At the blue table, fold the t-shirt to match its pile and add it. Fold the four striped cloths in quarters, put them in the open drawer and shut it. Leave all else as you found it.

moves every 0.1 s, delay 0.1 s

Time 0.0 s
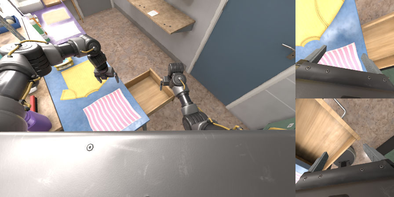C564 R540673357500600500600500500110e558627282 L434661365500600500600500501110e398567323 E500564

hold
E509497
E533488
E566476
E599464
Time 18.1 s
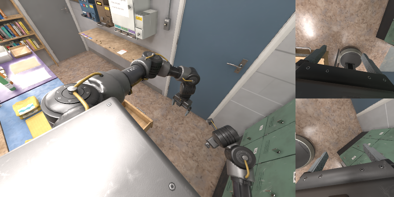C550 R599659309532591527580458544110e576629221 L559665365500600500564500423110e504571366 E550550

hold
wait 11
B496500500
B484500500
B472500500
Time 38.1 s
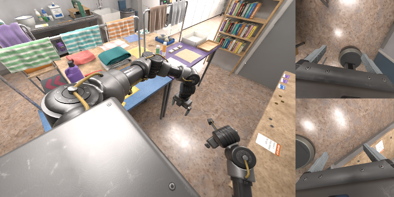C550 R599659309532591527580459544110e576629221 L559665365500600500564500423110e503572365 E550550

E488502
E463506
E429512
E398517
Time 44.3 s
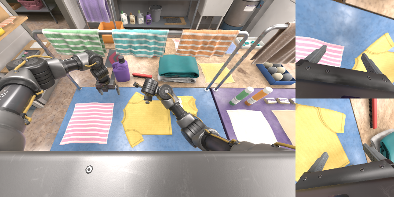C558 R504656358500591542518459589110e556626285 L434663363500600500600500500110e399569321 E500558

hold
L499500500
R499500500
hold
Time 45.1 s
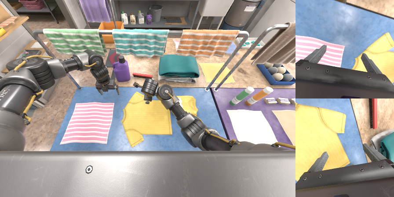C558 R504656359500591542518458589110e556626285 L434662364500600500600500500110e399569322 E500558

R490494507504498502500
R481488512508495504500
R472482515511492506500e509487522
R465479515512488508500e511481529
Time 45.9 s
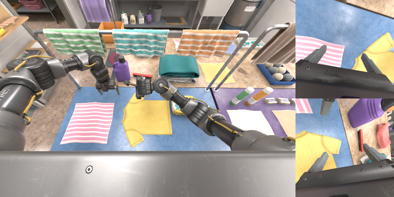C558 R482645365473577558503441581110e563615301 L434662364500600500600500500110e399569322 E500558

R499516482490483502500e523455538
R521525480485487497500e523452535
R544529480480492492500e524450532
R563528482477498487500e523449527
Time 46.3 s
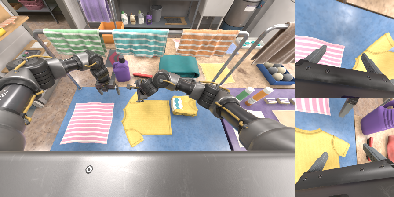C558 R484653358462584540486453587110e571598316 L434662364500600500600500500110e399569322 E500558

R576522486477505484500e521451522
R582514489479510483500e520454517
R579506491481512484500e517459513
R571499493484513485500e514465509
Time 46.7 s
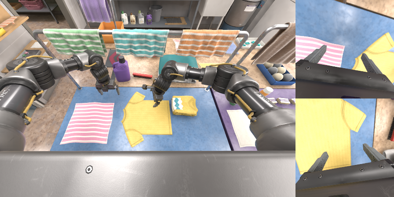C558 R514661353483598514487483598110e581579325 L434662364500600500600500500110e399569321 E500558

R557496494488512487500e510473506
R538496496492509491500e505482504
R520497498496505495500e503490502
hold
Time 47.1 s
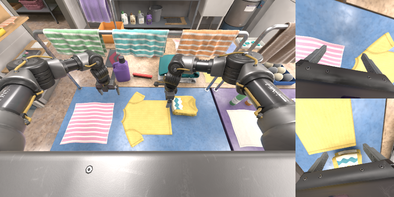C558 R534660351499600501500499600110e586568328 L434662364500600500600500500110e399569322 E500558

R501500499
hold
hold
R500501500500500500460 L504501500500507500460
R500503499500500500460 L508502500500515500460
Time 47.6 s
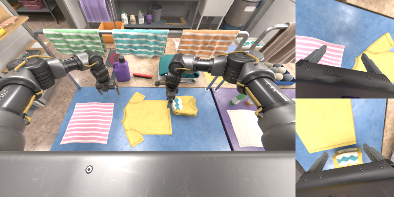C558 R535660351500600500501500600110e586567328 L434662364500600500600500500110e399569322 E500558

R501504499500500500460 L512504500500519500460
R501505498500500500460 L514504500500518500460
R501506498500500500460 L516505501500518500460
R501507498500500500466 L518506501500518500472
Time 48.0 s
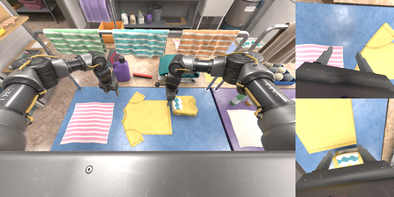C558 R536661350500600500501500600071e586568328 L438664364500600500597500477066e402569323 E500558

R501508498 L519507501500518500500
R501509498 L521507500500519500500
R502509498 L522507500500519500500
R501509498 L524507501500518500500
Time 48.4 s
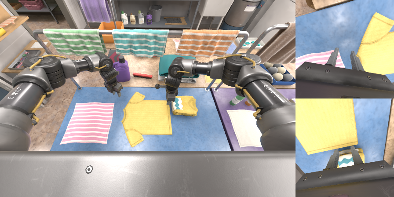C558 R536664349500600500501500600037e586570327 L446667364500600500588500452038e409570325 E500558

R502509498 L524508501500518500500
R501510497 L524508501500518500500
R502510497 L525508500501518500500
R501510497 L525508500501519500500e524500504
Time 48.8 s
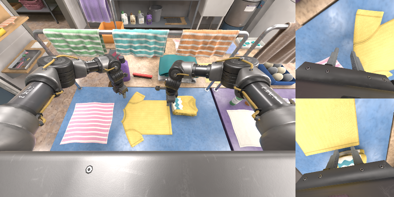C558 R537668349500600500501500600037e586572326 L456670365500600499573500431038e418572327 E500558

R501509498 L524508501500518500500
R501509497 L524508501500518500500
R502509497 L523508501500518500500
R502509498 L522507501500519500500
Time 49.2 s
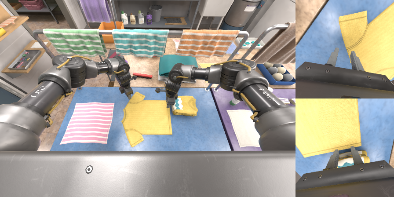C558 R537672348500600500501500600037e586575325 L466673365500600500552500415038e429572328 E500558

R501508498 L520506501500518500500
R500507498 L518506500500518500500
R500506498499500500500 L516506500501518500500
R501506498 L515505500501518500500
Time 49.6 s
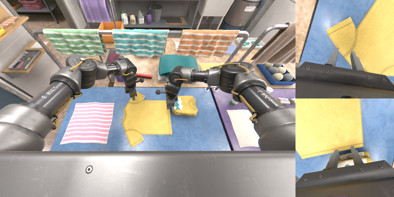C558 R538676347500600500501500600037e586577325 L474676365500600500528500404038e439573328 E500558

R501505499 L512504500500518500500
R501504499 L510503501500517500500
L506502501500511500500
hold
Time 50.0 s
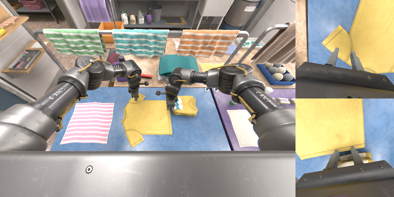C558 R538678346500600499501501600037e585579324 L480678365500600500503500400038e445574327 E500558

R499500500
hold
hold
hold
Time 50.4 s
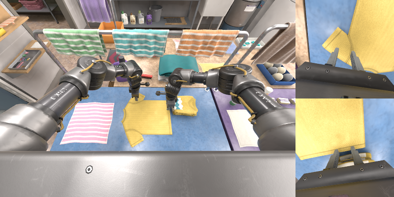C558 R538678346500600499501501600037e585579324 L480678365500600500499500400038e447574327 E500558

B501500500
B509500500
B522500499
L499501502 B531500498
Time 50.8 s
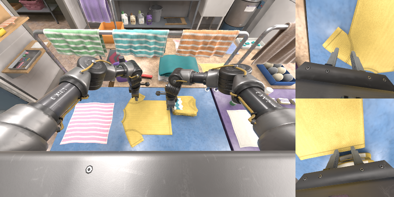C558 R538678347500600500501500600037e585579325 L480678366500600500499500400038e446574329 E500558

B529500497
B517500497
hold
hold
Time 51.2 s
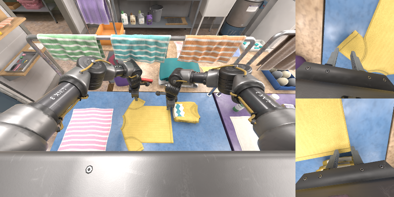C559 R538679344500600498501502600037e586579320 L480679364500600499499499400038e446574323 E500558

hold
hold
hold
hold
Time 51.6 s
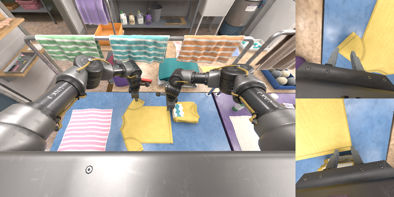C558 R538678345500600500501500600037e586579324 L480677364500600501499501400038e444573327 E500558

hold
hold
hold
hold
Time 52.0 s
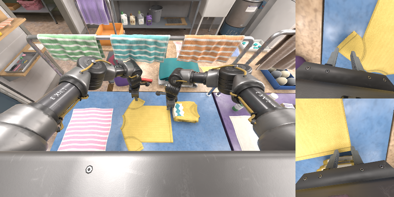C559 R538679345500600499501501600037e585579322 L480679364500600500499500400038e446574325 E500558

hold
R500502499 L500502499
R501507502 L500507502
R501509501500500500500 L500509501
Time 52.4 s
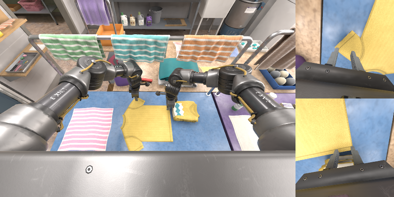C558 R538678347500600500501500600037e585579325 L480678366500600501499501400038e447574329 E500558

R500508498 L500508499
R500508496501500500500 L500508496
R500508496 L500508496
R500507497 L500507498
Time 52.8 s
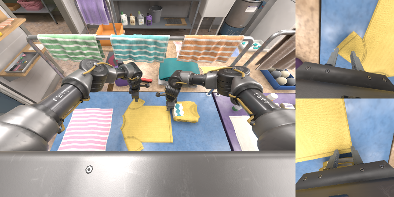C558 R538682346500600500501500600037e585581323 L480682365500600500499500400038e447577326 E500558

R500506499 L500506500
R500504500 L500504500
hold
hold
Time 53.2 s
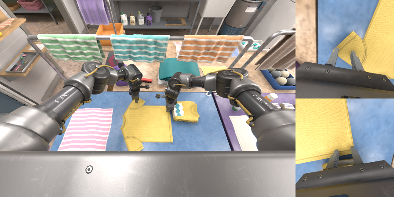C558 R538684345500600500501500600037e585583322 L480684364500600500499500400038e448579325 E500558

L500499500501500500500
hold
hold
L500500500
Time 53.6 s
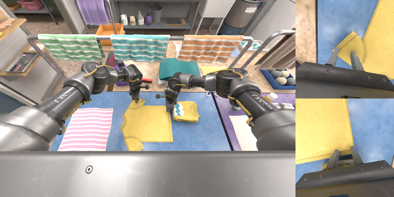C558 R538684345500600500501500600037e585583323 L480684364500600501499501400038e448579326 E500558

R500501500 L500501499
R500502500 L500502499
R500502500
R500502500 L500503500
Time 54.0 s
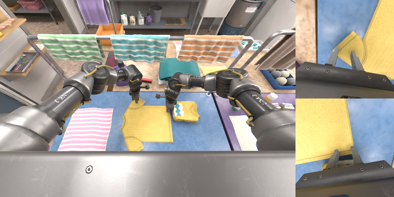C558 R538685345500600500501500600037e584583323 L480685364500600501499501400038e448579325 E500558

R500503500 L500503500
R500503500 L500503500
R500503500 L500503500
R500503500 L500503500
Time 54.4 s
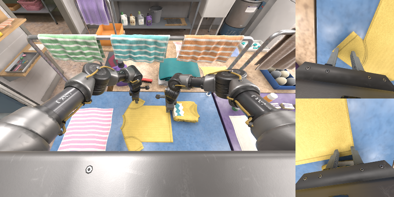C558 R538686345500600500501500600037e584584322 L480686364500600501499501400038e449580325 E500558

R500503499501500500493 L500503500500500500492
R500503500
hold
L499503500
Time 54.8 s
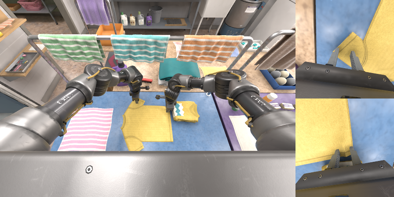C558 R538686345500600501501499600031e584584323 L480686365500600501499501400030e450581325 E500558

hold
hold
R501503501500500500493 L499503501500500500494
R501502501
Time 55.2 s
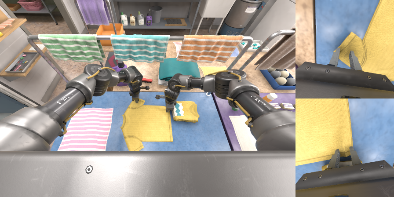C558 R538686345500600501501499600031e584584323 L480686364500600501499501400030e450581325 E500558

hold
R500503501
R500503501500500500494 L499503500500500500494
hold
hold
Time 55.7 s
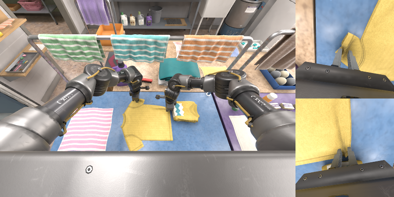C558 R538686345500600500501500600018e584584323 L480686365500600501499501400018e449581325 E500558

hold
R501502501500500500493 L499502501499500500493
hold
R501503501 L499503500500500501500
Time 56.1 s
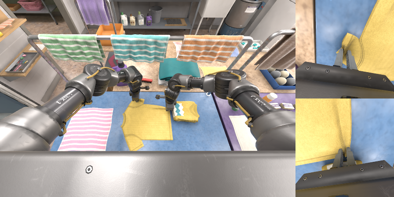C558 R538686345500600500501500600012e584584323 L480686365501600501499501400012e449580325 E500558

hold
R501503501501500500496 L499503500500500500496
hold
L500503501500500500503
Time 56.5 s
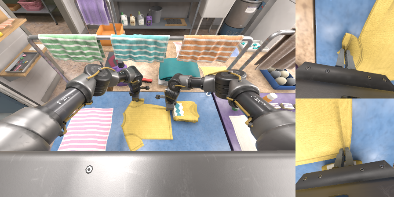C558 R538686345500600501501499600006e584584323 L480686365500600501499501400006e450581325 E500558

hold
R501503501500500500495 L499503500500500500495
hold
hold
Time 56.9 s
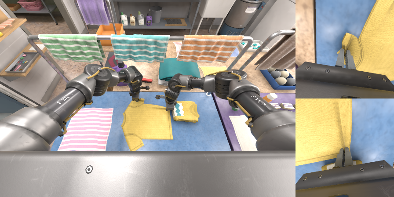C558 R538686345500600501501499600003e584584323 L480686365500600501499501400007e449581325 E500558

hold
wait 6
R500500500 L500498500
R500499500 L500494500
R500498500 L500491499
